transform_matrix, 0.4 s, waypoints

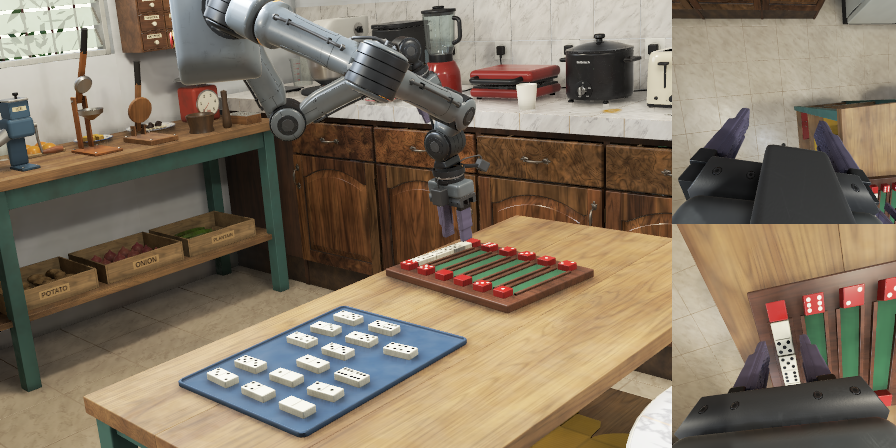R 467 -244 883, 10 6 -99, 47 -88 0, 44. L 580 255 1058, 41 7 -91, 33 -94 7, 94. Base. Camera -57 -2026 1434, 14 95 -27, 98 -17 -8
right matrix: 0.878 0.470 0.097 0.467 0.466 -0.883 0.057 -0.244 0.112 -0.005 -0.994 0.883; gripper: 0.044
left matrix: 0.848 0.334 0.412 0.580 0.333 -0.940 0.075 0.255 0.412 0.074 -0.908 1.058; gripper: 0.094
base: 0.000 0.000 0.000

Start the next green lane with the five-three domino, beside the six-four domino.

right matrix: 0.982 0.167 0.089 0.355 0.166 -0.986 0.024 -0.339 0.092 -0.009 -0.996 0.892
left matrix: 0.848 0.334 0.411 0.580 0.333 -0.940 0.075 0.255 0.411 0.074 -0.908 1.057
